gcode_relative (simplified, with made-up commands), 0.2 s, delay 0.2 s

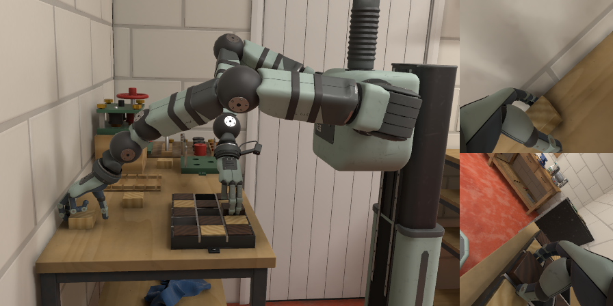R 354 34 43, 2 1 -100, 0 100 1, 48, tips 13 7 105, 20 68 105, 5 68 105, -9 36 47. L 696 36 25, 1 -17 -99, -100 -1 -1, 74, tips 13 4 105, 20 -82 106, 5 -82 105, -9 -34 55. Base. Camera 489 1058 404, -12 -97 -22, -99 11 3

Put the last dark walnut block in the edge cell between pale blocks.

T1 G91 G1 X1.8 Y-2.4 Z17.4 A0.0 B0.0 C0.0 S52.0
T1 M100 (thumb) 0.0 -1.6 0.0
T1 M100 (index) 0.1 1.0 0.1
T1 M100 (middle) 0.0 1.0 0.2
T2 G91 G1 X0.0 Y0.0 Z0.0 A0.0 B0.0 C0.0 S44.7
T2 M100 (thumb) 0.1 -5.8 0.0
T2 M100 (index) 0.0 6.6 0.0
T2 M100 (middle) 0.0 2.8 0.0
